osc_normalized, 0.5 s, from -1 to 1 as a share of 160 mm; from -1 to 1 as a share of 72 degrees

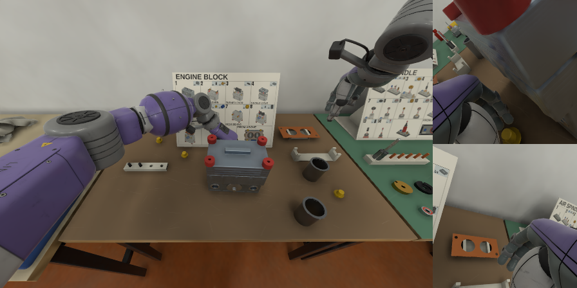R 531 -323 1043, 0 0 -100, 84 -54 0, 38, tips 15 20 124, 24 73 125, 6 73 125, -10 40 66. L 560 -37 827, 0 0 -100, 26 97 0, 29, tips 15 -25 124, 24 -68 126, 6 -69 126, -10 -40 66. Base. Head 0 45. Camera 182 0 1265, 71 0 -71, 0 -100 0

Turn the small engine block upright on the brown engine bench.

[0.000, 0.000, 0.000, 0.000, 0.000, 0.000, 0.20, 0.000, 0.000, 0.000, 0.000, 0.000, 0.000, 0.000, 0.000, 0.000, 0.000, 0.000, 0.000, 0.000, 0.000, 0.000, 0.000, 0.000, 0.000, 0.74, 0.001, -0.033, 0.000, 0.000, 0.060, 0.001, 0.000, 0.058, 0.001, 0.000, 0.000, 0.000, 0.000, 0.000, 0.000, 0.000, 0.000]
